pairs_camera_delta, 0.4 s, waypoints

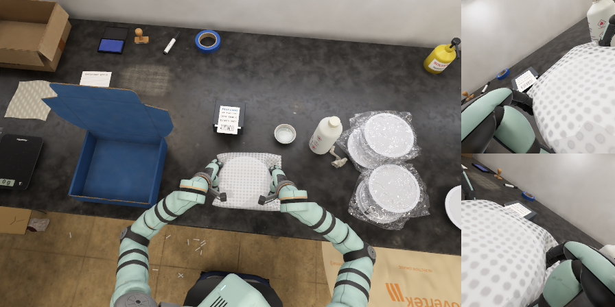R 130 99 1094, -25 33 91, 11 -92 36, 64, tips 6 0 104, 14 79 105, 3 75 105. L -38 84 1098, 26 37 89, -11 93 -36, 71, tips 12 3 104, 17 -81 105, 3 -80 105. Base. Camera 1185, 0 -37 -93

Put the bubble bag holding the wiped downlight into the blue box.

R: position x=-4 y=+0 z=+0 rotation rx=-0.3 ry=+0.0 rz=+0.2 grip=-15 thumb thumb_x=+6 thumb_y=+3 thumb_z=+1 index index_x=+4 index_y=-3 index_z=+0 middle middle_x=+0 middle_y=+0 middle_z=+0 | L: position x=+4 y=+0 z=-1 rotation rx=-0.2 ry=-0.1 rz=+0.7 grip=-15 thumb thumb_x=+8 thumb_y=-2 thumb_z=+1 index index_x=+3 index_y=+1 index_z=+0 middle middle_x=+0 middle_y=+0 middle_z=+0 | base forward=+0 left=+18 turn_left=+0.0
